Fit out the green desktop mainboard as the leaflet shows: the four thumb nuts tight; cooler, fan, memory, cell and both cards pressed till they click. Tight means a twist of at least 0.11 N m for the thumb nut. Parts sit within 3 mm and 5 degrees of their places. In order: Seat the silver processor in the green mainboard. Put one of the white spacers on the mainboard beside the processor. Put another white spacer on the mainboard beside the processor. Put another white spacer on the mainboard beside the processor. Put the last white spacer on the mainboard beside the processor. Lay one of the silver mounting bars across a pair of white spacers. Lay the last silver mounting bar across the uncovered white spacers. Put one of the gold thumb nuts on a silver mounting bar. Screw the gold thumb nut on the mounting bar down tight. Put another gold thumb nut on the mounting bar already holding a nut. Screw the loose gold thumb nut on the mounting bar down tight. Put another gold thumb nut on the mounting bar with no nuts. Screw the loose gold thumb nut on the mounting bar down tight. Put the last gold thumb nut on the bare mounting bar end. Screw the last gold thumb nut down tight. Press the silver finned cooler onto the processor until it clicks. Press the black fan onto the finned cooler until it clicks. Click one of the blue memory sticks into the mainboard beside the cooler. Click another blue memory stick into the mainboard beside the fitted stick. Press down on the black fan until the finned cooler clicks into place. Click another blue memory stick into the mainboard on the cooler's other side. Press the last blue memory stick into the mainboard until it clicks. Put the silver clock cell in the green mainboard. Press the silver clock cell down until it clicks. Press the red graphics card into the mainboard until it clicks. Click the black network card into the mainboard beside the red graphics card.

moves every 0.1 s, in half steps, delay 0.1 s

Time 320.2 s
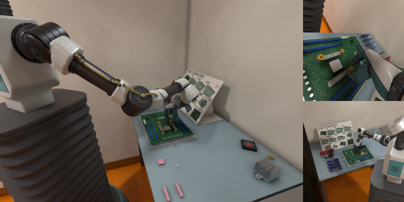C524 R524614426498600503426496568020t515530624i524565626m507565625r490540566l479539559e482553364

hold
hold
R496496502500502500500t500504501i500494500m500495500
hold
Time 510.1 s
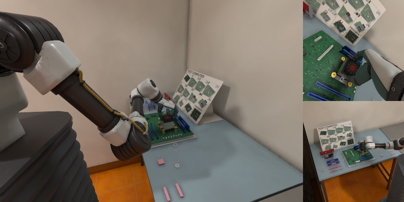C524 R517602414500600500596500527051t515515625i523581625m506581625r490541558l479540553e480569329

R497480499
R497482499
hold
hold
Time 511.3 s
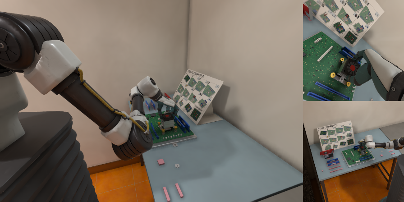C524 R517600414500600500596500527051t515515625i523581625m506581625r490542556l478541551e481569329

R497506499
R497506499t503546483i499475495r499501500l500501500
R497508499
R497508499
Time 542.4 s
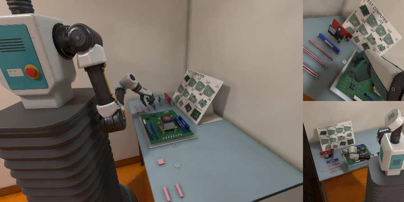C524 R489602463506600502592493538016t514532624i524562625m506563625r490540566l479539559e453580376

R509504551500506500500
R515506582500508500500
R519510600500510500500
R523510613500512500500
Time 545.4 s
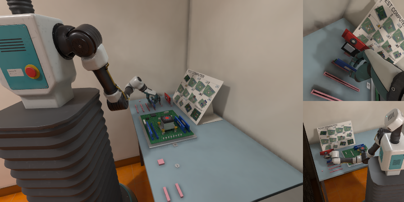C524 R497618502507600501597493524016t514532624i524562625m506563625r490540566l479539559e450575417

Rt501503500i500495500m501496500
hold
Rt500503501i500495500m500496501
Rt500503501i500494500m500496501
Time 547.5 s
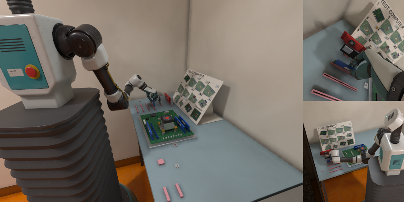C524 R497612502507600502597493524002t515537624i524554626m506555625r490541557l478541552e451575417

R499392498
R499394498r500501499
R497406499
R497436499
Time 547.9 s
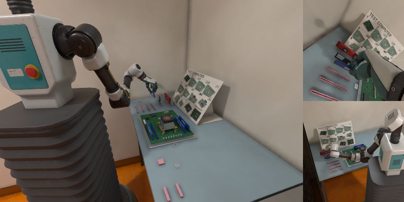C524 R497593502507600502597493524002t514537624i523554626m506555625r490542556l478542551e453573420

R497466499
hold
hold
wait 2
B496501495
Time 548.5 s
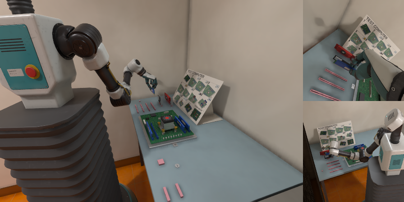C524 R497587502507600501597493524002t514537624i523554626m506555625r490543556l478542551e453571423

B486503482
B472506464
R497490488 B459509447
B451511437
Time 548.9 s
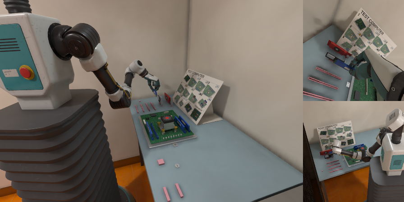C524 R503588489507600500598493517002t514537624i523554626m506555625r490543556l478542551e454572414

B450511436
B454511441
B465508454
B479505471
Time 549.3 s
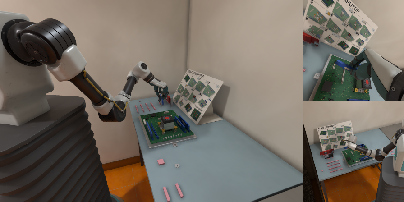C524 R513586446507600500600493500002t514537624i523554626m506555625r490543556l478542551e452572384

hold
hold
hold
hold
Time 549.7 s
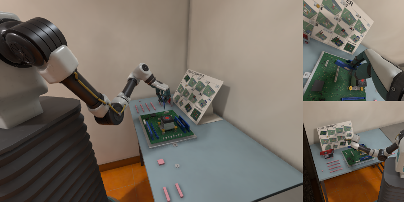C524 R515587441507600500600493496002t514537624i523554626m506555625r490543556l478542551e451571377

hold
hold
hold
hold
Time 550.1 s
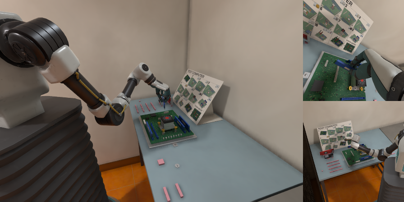C524 R514587440507600500600493496002t514537624i523554626m506555625r490543556l478542551e451572376

hold
hold
hold
R486498476500496500500
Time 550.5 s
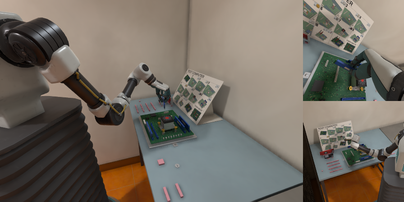C524 R515587441507600500600493496002t514537624i523554626m506555625r490543556l478542551e451571376

R472502451500490500500
R458508422500484500500
R452512410500480500500
R450532404500478500500
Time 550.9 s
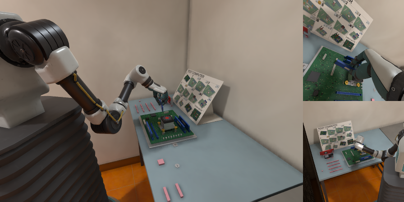C524 R509588431507600500600493504002t514537624i523554626m506555625r490543556l478542551e449575367

R452550410500478500500
R458564422500480500500
R465566437500480500500
R475560457500486500500
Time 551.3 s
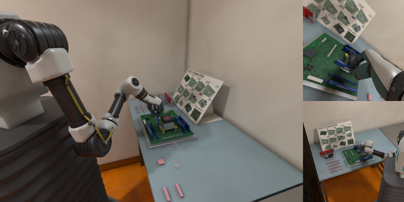C524 R501599414507600501598493518002t514537624i523554626m506555625r490543556l478542551e444580342

R486546476500490500500
R494524492
hold
hold
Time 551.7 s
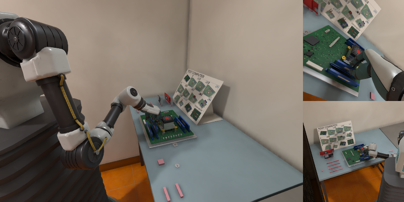C524 R498607409507600502597492524002t514537624i523554626m506555625r490543556l478542551e441579330

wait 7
R498498501
hold
hold
R497500504500502500500t501517494i499491497
R495504504502506499500
R495508504503508501500
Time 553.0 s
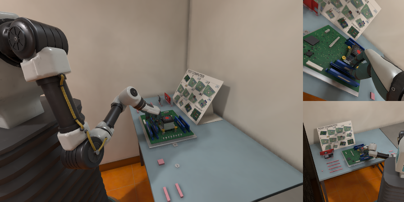C524 R498607409507600502597493524002t514537624i524554626m506555625r490543556l478542551e441579330

R496510502
R498510501500504500500
R498510501
R499508503
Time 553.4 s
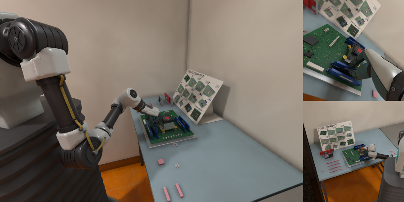C524 R498609409507600503598493520002t514537624i524553626m506555625r490543556l478542551e439580331

R498510501
R498512501t503517494i498493497m499492496
R498514501
R498514501
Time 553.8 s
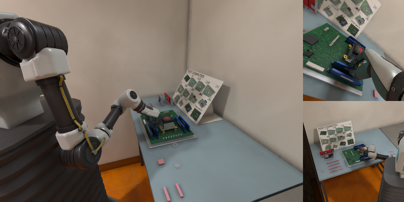C524 R498611410507600503598492519002t514537624i524553626m506555625r490543556l478542551e438580331

R499498503500500500500
R498498501
hold
hold
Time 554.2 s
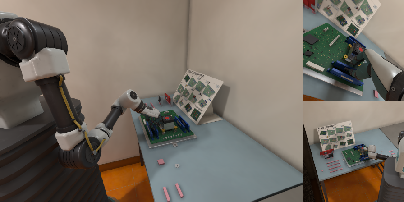C524 R498611410507600503598492519002t514537624i524553626m506555625r490543556l478542551e439580331

hold
hold
R496498502
R496492502
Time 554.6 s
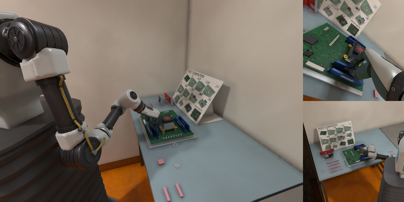C524 R498611410507600503598492519002t514537624i524553626m506555625r490543556l478542551e438580331

R498486501
R498480501t504517494
R498476501500500500500
R498482501
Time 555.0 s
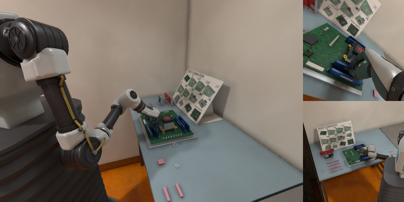C524 R498610409507600503598492519002t514537624i524553626m506555625r490543556l478542551e439580331

hold
Ri497492496
hold
hold
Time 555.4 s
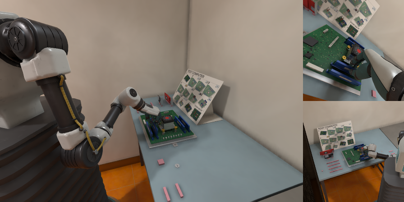C524 R498608409507600503598493519002t514537624i524553626m506555625r490543556l478542551e439580331

hold
hold
hold
R496498502497500499500
R496502502496502500500
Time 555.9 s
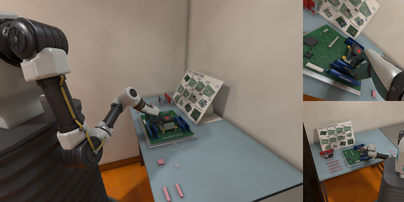C524 R498608409507600503598493519002t514537624i523554625m506555625r490543556l478542551e439580331

R495508503493504499500
R496510502
R497510504
R499508503
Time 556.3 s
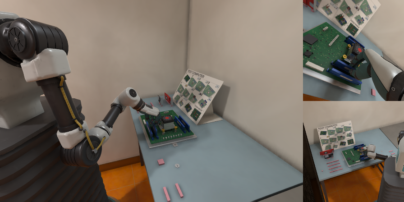C524 R498609409507600499598493518002t514538624i523554625m506555625r490543556l478542551e437580334

R498510501
R498512501
R498516501
R498516501
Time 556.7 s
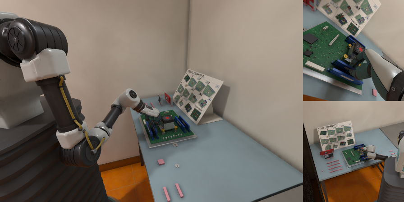C524 R498611410508600499598492518002t514538624i523554625m506555625r490543556l478542551e437580333

R499498503500500500500
R498496501
hold
hold
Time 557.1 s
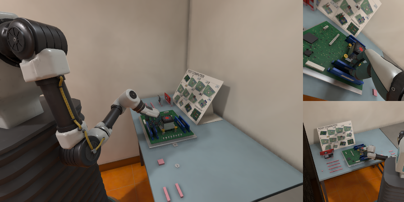C524 R498611410508600500598492518002t514538624i523554625m506555625r490543556l478542551e437580333

hold
hold
hold
R496502502
